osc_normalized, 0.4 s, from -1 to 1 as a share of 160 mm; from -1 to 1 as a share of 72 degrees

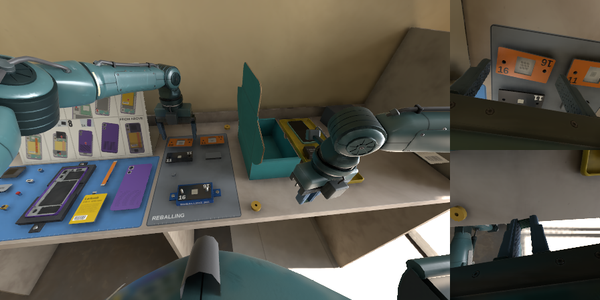R 313 -228 851, 6 0 -100, 16 -99 1, 16. L 606 110 842, 0 1 -100, -8 -100 -1, 99. Base. Head -6 42. Camera 112 -8 1211, 74 -7 -67, -10 -99 0

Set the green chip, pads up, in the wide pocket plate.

[-0.062, 0.570, -0.031, 0.009, -0.085, -0.096, 0.73, 0.000, 0.000, 0.000, 0.000, 0.000, 0.000, -0.81, 0.000, 0.000, 0.000, 0.000, 0.000]
